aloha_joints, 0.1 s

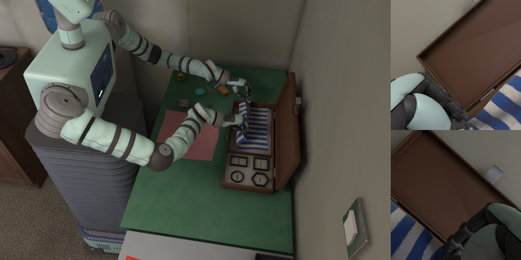R joints 64 13 -76 75 10 -80 124, 588 64 89, 53 12 -84, 85 -3 53, 0, tips 13 24 104, 17 35 103, 3 35 104. L joints 21 36 -19 95 19 -36 48, 594 256 88, 52 -16 -84, -85 3 -53, 0, tips 14 -26 104, 17 -37 103, 3 -36 104. Torso joints 270. Base. Camera 510 -791 1025, -9 66 -75, 99 12 -2
[0.363, 0.632, -0.335, 1.663, 0.329, -0.632, 0.837, 0.00, 0.014, -0.026, 0.104, 0.017, -0.037, 0.103, 0.003, -0.036, 0.104, 1.111, 0.236, -1.333, 1.317, 0.177, -1.401, 2.164, 0.00, 0.013, 0.024, 0.104, 0.017, 0.035, 0.103, 0.003, 0.035, 0.104, 0.270, 0.000, 0.000, 0.000]

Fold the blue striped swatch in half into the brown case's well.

[0.402, 0.584, -0.333, 1.523, 0.235, -0.474, 0.795, 0.00, 0.015, -0.053, 0.093, 0.015, -0.022, 0.095, 0.005, -0.029, 0.100, 1.141, 0.187, -1.394, 1.153, 0.080, -1.294, 2.237, 0.00, 0.016, 0.048, 0.094, 0.015, 0.022, 0.095, 0.005, 0.029, 0.099, 0.270, 0.000, 0.000, 0.000]
